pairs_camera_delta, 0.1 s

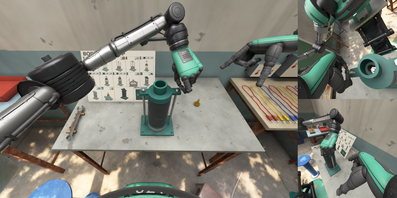R 288 -82 364, -45 79 41, -57 -61 55, 70, tips 15 -12 123, 16 101 125, 7 44 74, -10 41 66, -21 39 60. L 119 -38 418, 16 63 76, -34 -69 64, 5, tips 17 -32 107, 18 -60 108, 6 -45 62, -10 -43 56, -22 -42 51. Base. Head 0 45. Camera 555, 0 -68 -74

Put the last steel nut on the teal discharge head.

R: position x=+0 y=+0 z=+0 grip=-1 thumb thumb_x=+0 thumb_y=+0 thumb_z=+0 index index_x=+0 index_y=+4 index_z=-2 middle middle_x=+0 middle_y=+0 middle_z=+0 ring ring_x=+0 ring_y=+0 ring_z=+0 little little_x=+0 little_y=+0 little_z=+0 | L: position x=-5 y=+0 z=+2 grip=-5 thumb thumb_x=+0 thumb_y=-5 thumb_z=-3 index index_x=+1 index_y=+8 index_z=-5 middle middle_x=+0 middle_y=+0 middle_z=+0 ring ring_x=+0 ring_y=+1 ring_z=+0 little little_x=+0 little_y=+0 little_z=+0 | base forward=+0 left=+0 turn_left=+0.0 | head pan=-0.1 tilt=-0.1
